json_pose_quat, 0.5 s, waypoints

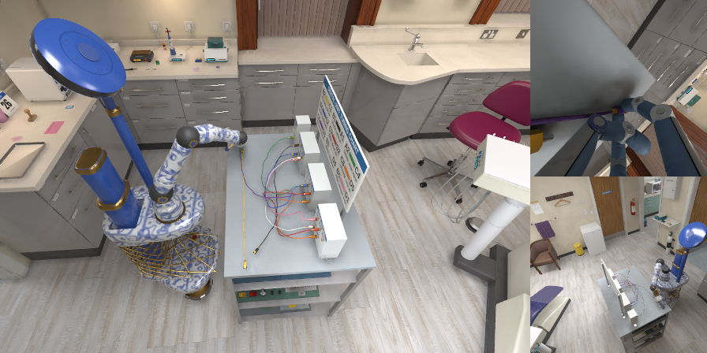R 428 425 909, -9 71 -70, -11 69 71, 20, tips 0 28 103, 11 6 146, -12 6 146. Base. Camera 496 -793 1968, 6 65 -75, 100 -7 2
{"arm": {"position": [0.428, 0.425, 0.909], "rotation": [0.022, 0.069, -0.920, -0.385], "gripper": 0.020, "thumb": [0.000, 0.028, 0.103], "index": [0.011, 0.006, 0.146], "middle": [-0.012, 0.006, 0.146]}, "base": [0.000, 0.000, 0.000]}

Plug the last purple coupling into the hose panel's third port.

{"arm": {"position": [0.429, 0.424, 0.908], "rotation": [0.024, 0.069, -0.922, -0.381], "gripper": 0.004, "thumb": [0.000, 0.028, 0.102], "index": [0.002, -0.003, 0.140], "middle": [-0.001, -0.003, 0.139]}}
